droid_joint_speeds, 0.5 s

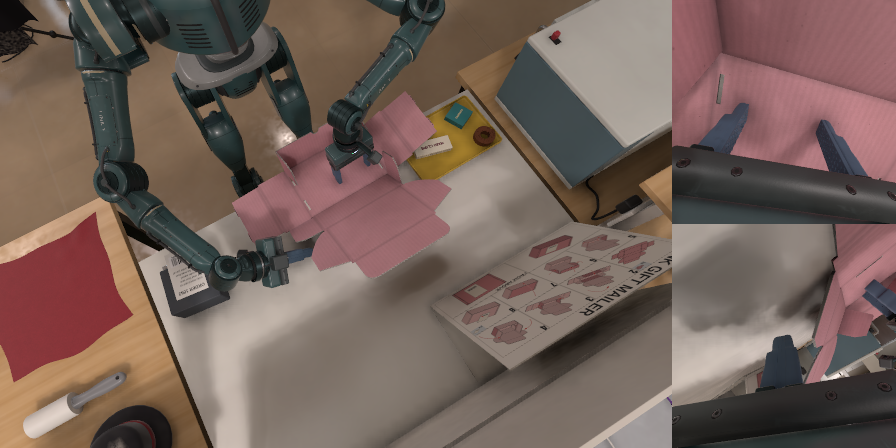R joints 60 27 -69 54 124 -59 123, 592 -73 890, 8 84 -53, -87 32 38, 0. L joints 72 39 -90 106 65 -81 74, 449 137 876, 15 1 -99, 8 -100 0, 79. Torso joints 421. Base. Camera 845 -88 1826, -29 11 -95, 48 87 -4

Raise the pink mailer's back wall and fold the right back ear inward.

[-0.03, 0.04, 0.03, 0.07, 0.06, -0.28, -0.14, 0.73, 0.00, 0.00, 0.00, 0.00, 0.00, 0.00, 0.00, 0.27, 0.000, 0.000, 0.000, 0.000]
